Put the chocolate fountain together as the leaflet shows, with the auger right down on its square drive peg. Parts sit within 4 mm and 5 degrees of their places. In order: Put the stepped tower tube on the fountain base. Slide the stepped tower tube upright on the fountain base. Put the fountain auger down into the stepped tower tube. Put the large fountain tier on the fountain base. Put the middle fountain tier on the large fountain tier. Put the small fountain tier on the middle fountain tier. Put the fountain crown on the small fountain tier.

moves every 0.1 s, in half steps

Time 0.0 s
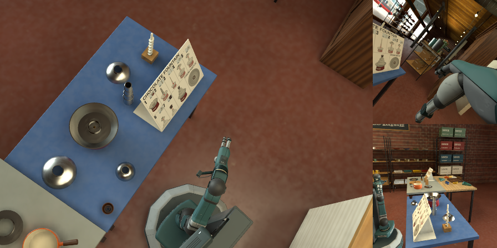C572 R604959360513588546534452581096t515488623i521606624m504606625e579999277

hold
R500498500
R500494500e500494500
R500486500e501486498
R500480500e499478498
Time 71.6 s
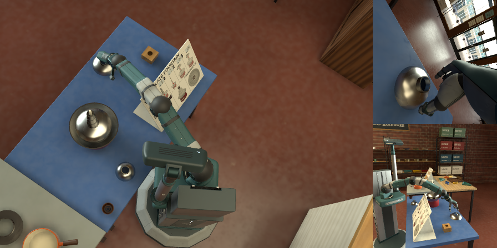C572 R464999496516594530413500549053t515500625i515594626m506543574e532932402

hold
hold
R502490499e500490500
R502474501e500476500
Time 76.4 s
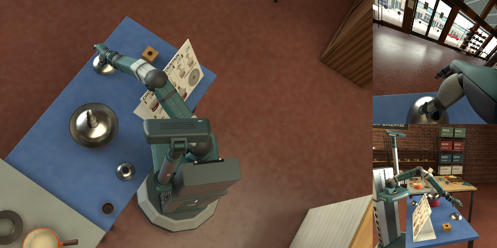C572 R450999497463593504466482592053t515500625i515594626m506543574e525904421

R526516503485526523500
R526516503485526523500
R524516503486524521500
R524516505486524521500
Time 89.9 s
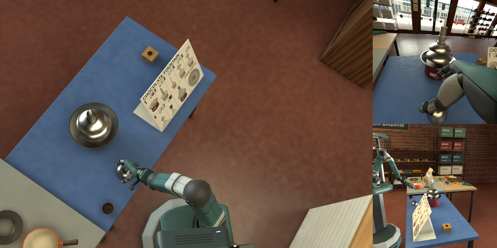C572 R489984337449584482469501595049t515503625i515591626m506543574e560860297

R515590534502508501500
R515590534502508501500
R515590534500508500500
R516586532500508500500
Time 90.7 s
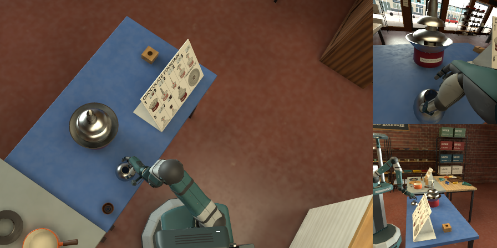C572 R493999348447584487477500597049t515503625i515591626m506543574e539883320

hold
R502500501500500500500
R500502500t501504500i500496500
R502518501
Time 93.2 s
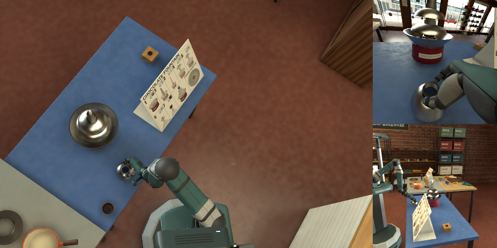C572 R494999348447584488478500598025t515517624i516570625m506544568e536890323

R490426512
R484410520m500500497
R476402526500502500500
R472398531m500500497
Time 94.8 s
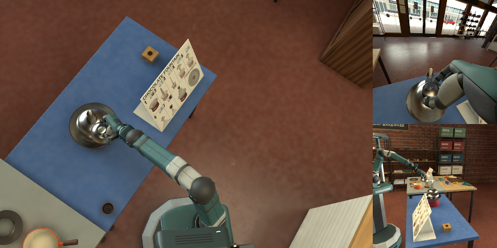C572 R467935378447584489480500598025t515517624i515570626m506545563e564860299

R455424562499504502500
R451452575
R451480582502504501500
R458504573
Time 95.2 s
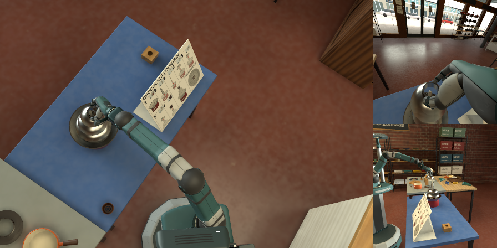C572 R456926394447584490483500599025t515517624i515570626m506545563e556866309

R472520554501504502500
R486516527
R497506510
hold
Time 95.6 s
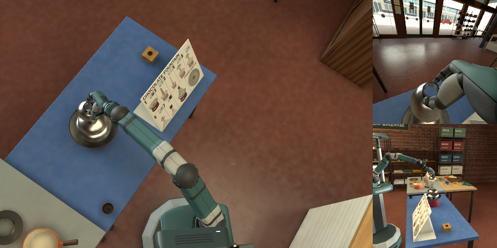C572 R453929399446584491484500599025t515517624i515570626m506545563e551871314

hold
hold
hold
R500526500
R499556502
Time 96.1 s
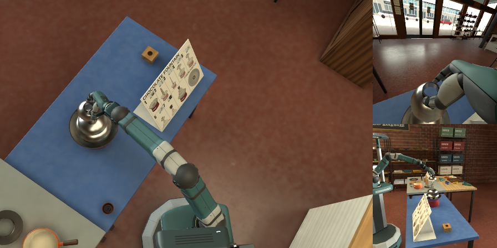C572 R453931399446584492484500599025t515517624i515570626m506545563e551872314

R499576504
R499580502
R502568501
R502552501
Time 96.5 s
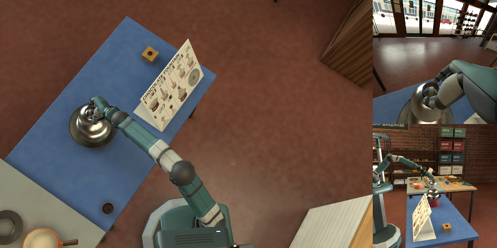C572 R453947400446584492484500599025t515517624i515570626m506545563e548875317

R502550501
R500552500
R500546500
R500534500
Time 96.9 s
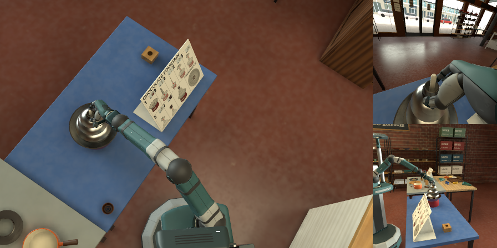C572 R453957400446584492484500599025t515517624i515570626m506545563e545878320

R502518499
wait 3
R500502500t500509499i501491498
Rt500503500i500497500
Rt500499500i500501500
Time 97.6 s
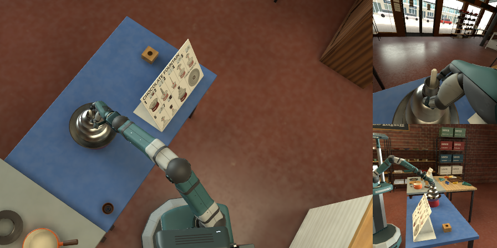C572 R453960400446584492484500599026t515517624i515571626m506545563e545879320

Rt500497500i500503500
Rt500495500i500505500
R500502500t500485499i500518499m500499505
Rt500490500i500515500m500498507
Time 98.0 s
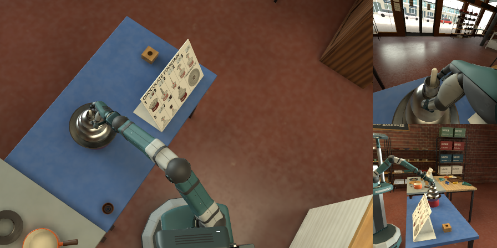C572 R453961400446584492484500599041t515507624i515583626m506544566e545879320

Rt500496500i500509500m500499507
R504498501t500497500i500506500m500500506
R527490506500504500500t500492500i500510500m500501504
R555484506501506498500
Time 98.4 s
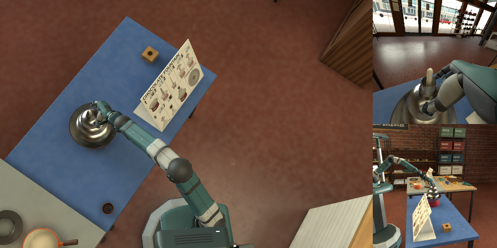C572 R457959400446584493486500599055t515500624i515595626m506543573e546878320

R578490489501504496500m500500502
R586500469504500495500
R578514446507494492500
R566528425507488490500
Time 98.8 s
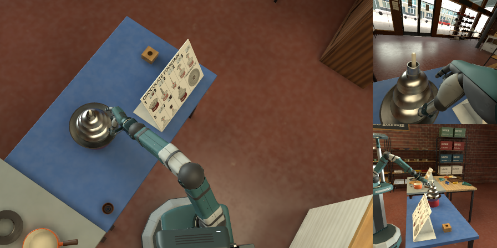C572 R474961392450586495484496599059t515496624i515598626m506543574e555869314

R549540412505486491500
R533548408505484491500
R515552404504482493500
R503554403502480492500
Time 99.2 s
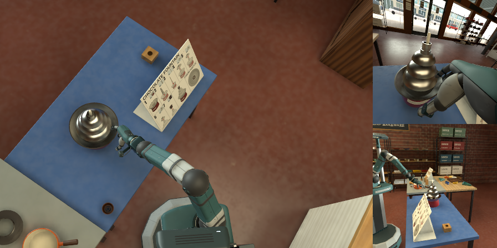C572 R481970375455589494474494596059t515496624i515598626m506543575e559864307

R493556402500480494500
R487558402499480496500
R482558405499480496500
R480556405497480495500
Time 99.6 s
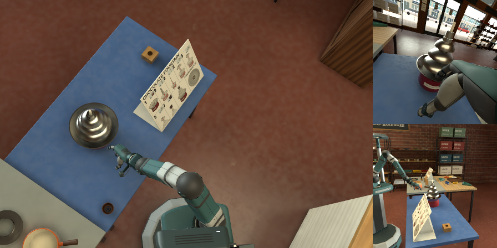C572 R479984352460591487458495591059t515496624i515598626m506543575e554865304

R480558403497480497500
R482558403499480498500
R486558404499480498500
R489556403499480498500
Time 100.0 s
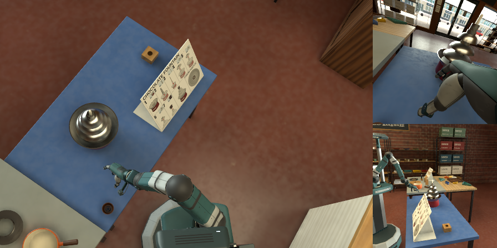C572 R476997331465592481445497583059t515496624i515598626m506543575e545869302

R491556402499478498500
R493558404499478498500
R491558404497480497500
R490556405496480499500
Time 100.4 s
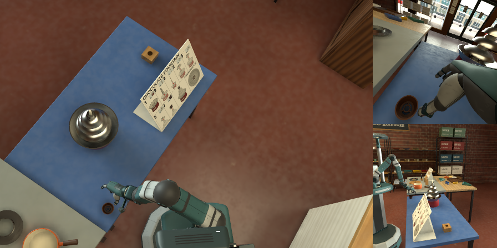C572 R475999311471592474432499574059t515496624i515598626m506543575e534876298

R491546418498482499500
R493534438498486499500
R496518465
R498506487
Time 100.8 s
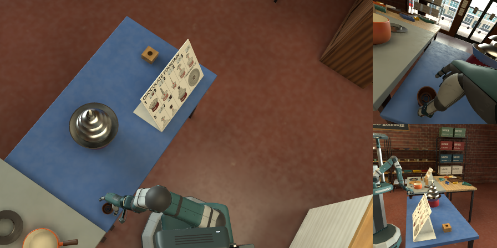C572 R474999300473592472427500568059t515496624i515598626m506543575e527882294

hold
R501500498
R501502498t500506500i500496500
R500518500
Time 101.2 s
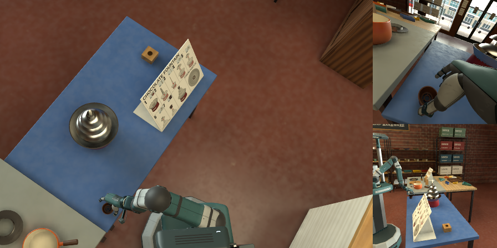C572 R474999300473592471426500568055t515500624i515595626m506543575e526882294

R500536500t500505500
R500544500t500505500i500497500
R500542500t500505500i500497500
R500524500500500500500t500505500i500497500
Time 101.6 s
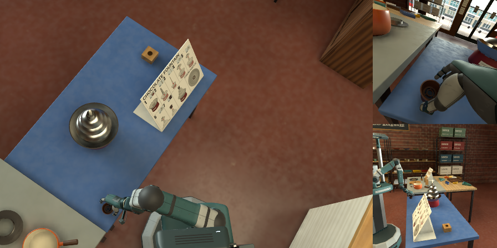C572 R474999300474592471426500568047t515506624i515591626m506543575e520890295

R500508500t500505500i500497500
Rt500504500i500497500
Rt500504500i500497500
Rt500504500i500497500
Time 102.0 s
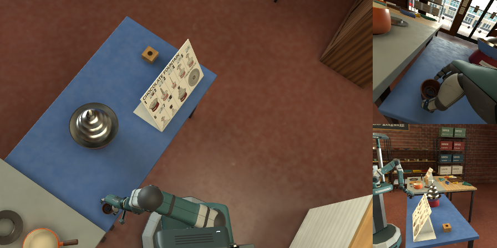C572 R473999300473592471426500568040t515511624i515588626m506543575e520891295

Rt500504500i500497500
Ri500497500
Rt500503500i500496500
Rt500503500
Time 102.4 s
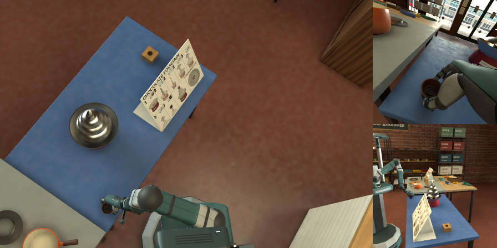C572 R474999300473592471426500568035t515514624i515584626m506543575e520891295

Rt500503500i500496500
Rt500497500i500496500
Rt501500500i500499500
Rt500505500i500497500m500500498
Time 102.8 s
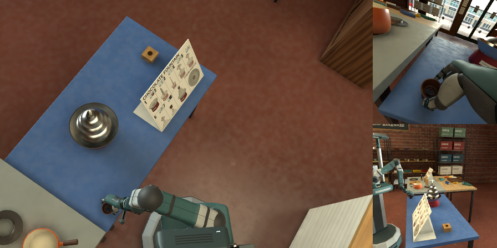C572 R474999300473592471426500568034t515514624i515581626m506543574e520891295

Rt500507499i500495499m500500497
R500496500t500507499i500493499m500500497
R500486500i501493499m500500497
R501474502t501507500m500500497
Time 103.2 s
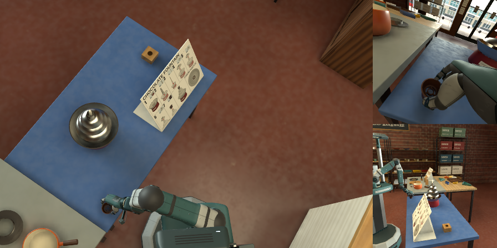C572 R474999300473592471426500568031t515516624i515580625m506543571e521890295

R498456514500504500500m500500497
R494442529500506500500m500500497
R492428543500510500500
R490418555500512500500t500506499m500500497
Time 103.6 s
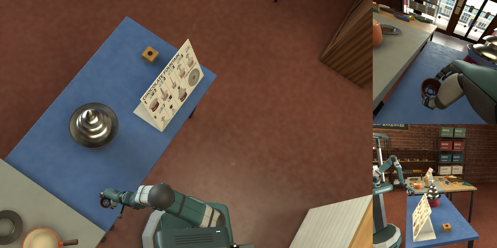C572 R472999307471592473431500572031t515516625i516580625m507543567e529880296

R488414563500512500500
R487416565501512498500
R487418567501512498500m500501499
R486420569500512500500
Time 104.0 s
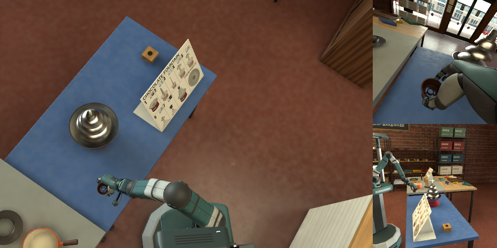C572 R469991321470592475438500578031t515516624i516580625m507544565e543868296

R486420571500514500500
R486422571500512500500
R487424573500512500500
R486424575500512500500
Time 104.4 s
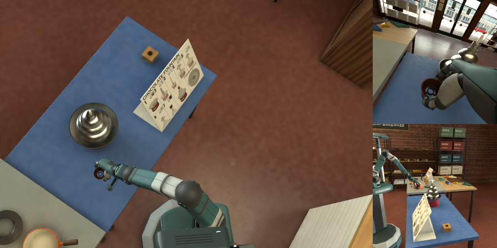C572 R465975336467592478445501584032t515516624i516580625m507544565e553863296

R486424577502512501500
R486424577502510501500
R486426575500510500500
R486426575500510500500
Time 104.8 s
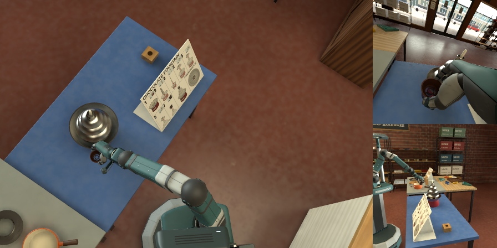C572 R462958352466592481452500588032t515516624i516580625m507544565e557862297

R488424576500510500500
R488426576500510500500
R486428577502510501500
R485430579502510501500
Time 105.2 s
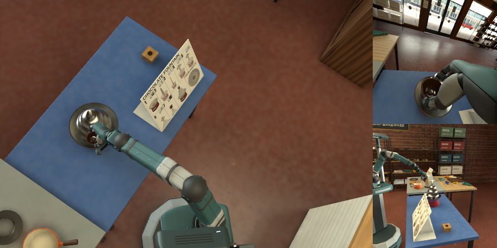C572 R458942369465592484459500591032t515516624i516580625m507544565e557863301

R487434582500510500500
R485440587500510500500
R483458593502510501500
R485476596502510501500
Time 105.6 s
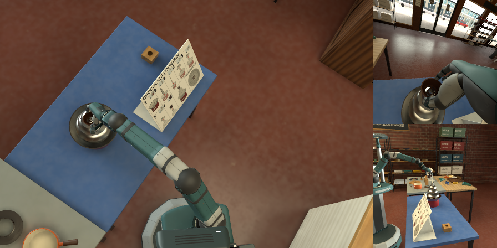C572 R455931388464592486466501594032t515516624i516580625m507544565e552868309

R489494582502508501500
R492506562501506502500
R496506534501504502500
hold
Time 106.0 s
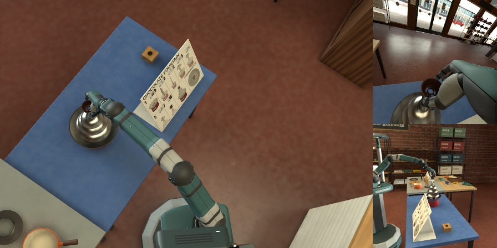C572 R453931399463592488469500595032t515516624i516580625m506544565e547875317

R502500501
hold
hold
hold
R502516499
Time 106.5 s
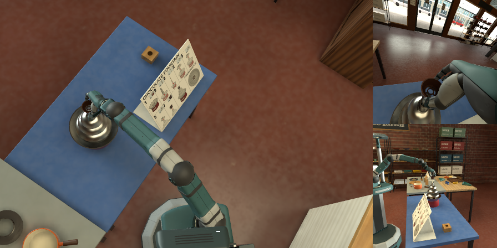C572 R453931399463592488469500595032t515516624i516580625m507544565e547875317

R503532497
R501536498
R501532498
R501530498
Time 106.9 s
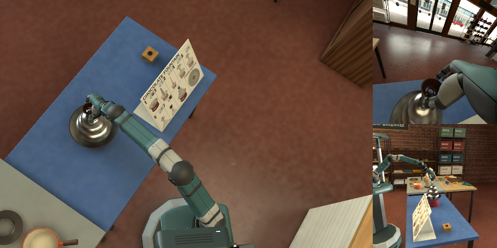C572 R453938399462592488469500595032t515516624i516580625m506544565e547876317

R501532498
R500528500
R500526500
R500524500
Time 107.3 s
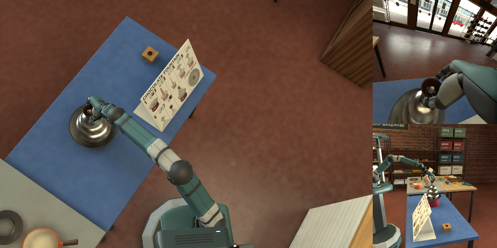C572 R453945399462592488469500595032t515516624i516580625m506544565e546877318

R500520500
R502512501
hold
Rt502507500i500493500
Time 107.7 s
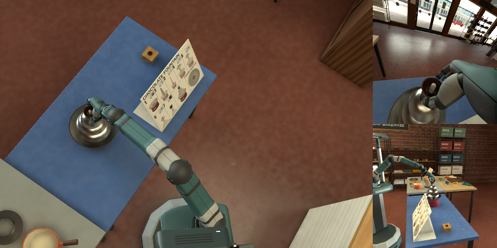C572 R453948399463592488469500595030t515517624i516579625m506544565e546877319

R500498500
Rt501507500i500494500
R498502499
R498506499t499507499i500494500
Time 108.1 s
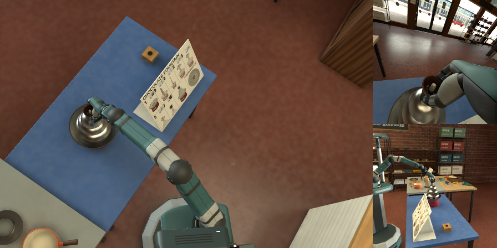C572 R453948399462592488469500595026t516520625i515577625m507544565e546877319

hold
R500502500t500507499i501493499
hold
hold
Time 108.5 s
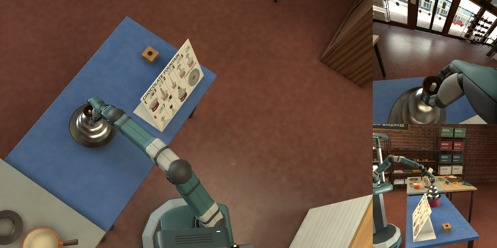C572 R453949399462592488469500595025t516520625i515576625m506544565e545878319

R500504500t500505499i500495499
R500508500t500502500i500498500
R500508500t500499500i500501500
Rt500497500i500503500
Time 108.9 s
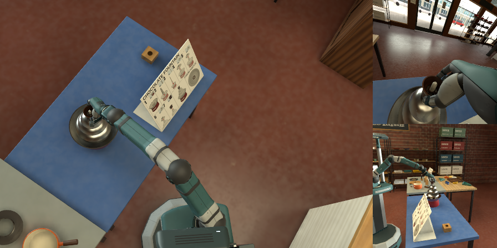C572 R453950399463592488469500595027t515519625i515577625m506544565e545878319

Rt500495500i500505500
Rt500482500i500516500m500499504
Rt500482500i500515500m500500506
Rm500499507
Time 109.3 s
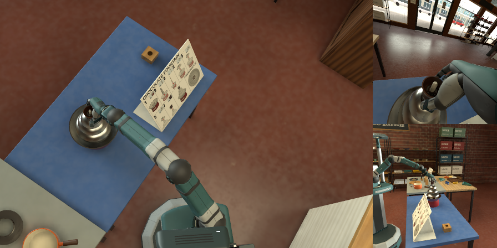C572 R453950399462592488469500595048t515505625i515592626m507544568e545878319

Ri500503500m500500505
R500494500m500500503
R500474500m500500502
R504452499
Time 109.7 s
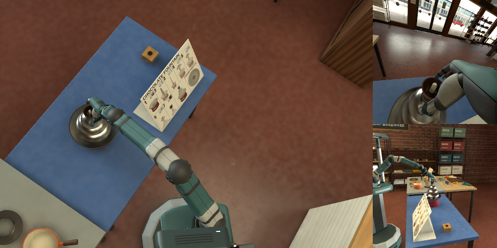C572 R453948399462592488469500595055t515499625i515595626m506543573e545878319

R520432502500502500500
R540424505498506499500
R566438509498510499500
R586462511499512498500
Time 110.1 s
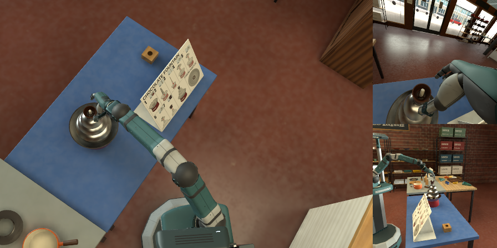C572 R461933400462592489473501596055t515499625i515595626m506543574e552871315

R597484512499512498500
R596500513501512498500
R582506513500512500500
R563504512502510501500
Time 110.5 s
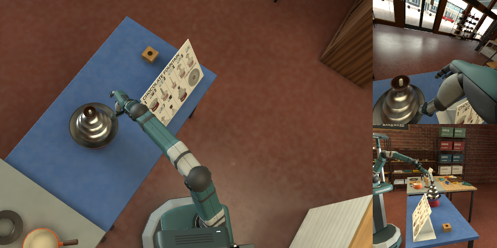C572 R481932402461592493483501598055t515499625i515595626m506543574e562864310

R536502506
R514502502
hold
hold
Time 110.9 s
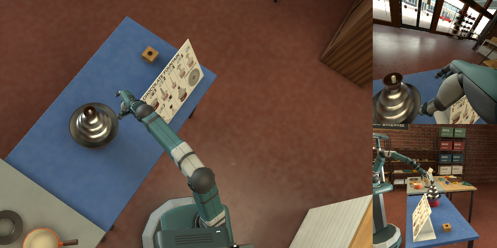C572 R485932403461592494484500599055t515499625i515595626m506543574e564863309

hold
hold
hold
hold
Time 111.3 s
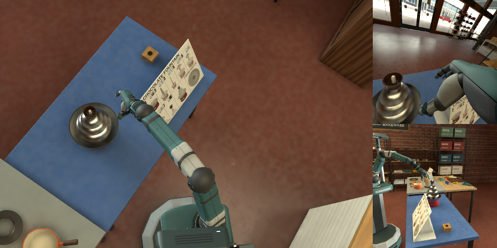C572 R485932403461592494484500599055t515499625i515595626m506543574e564863309

hold
hold
hold
hold
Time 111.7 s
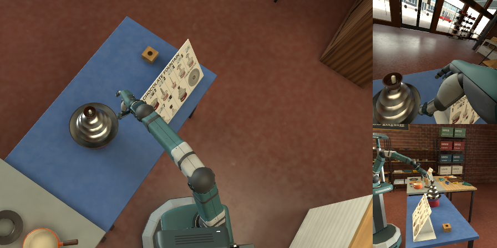C572 R485932403461592494484500599055t515499625i515595626m506543574e564863309

done
